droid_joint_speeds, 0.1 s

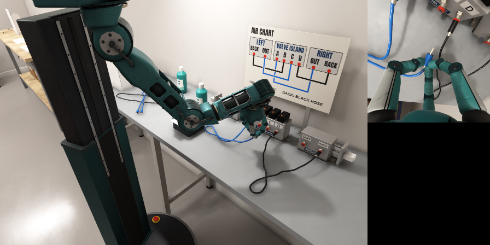R joints -35 29 81 37 -112 71, 438 325 949, 21 14 -97, 88 -45 12, 5, tips 0 -18 152, 7 4 150, -5 3 148. Torso joints 772. Base. Camera 571 -530 1575, -40 73 -55, 89 44 -7

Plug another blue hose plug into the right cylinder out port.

[-0.01, -0.01, 0.03, 0.00, -0.01, 0.02, 0.94, 0.000, 0.000, 0.000, 0.000, 0.000, 0.000, 0.000, 0.000, 0.000, 0.000, 0.262, -0.001, -0.13]
